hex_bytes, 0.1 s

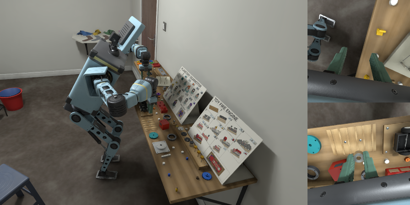R 3 769 1179, 0 100 0, -37 0 93, 20. L -51 791 1772, 0 100 -1, 97 0 25, 50. Base. Camera 871, 2 51 86, 100 -4 0

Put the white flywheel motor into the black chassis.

7DD95C81C8087FF835E899628507FD8027F479F8C2800800800
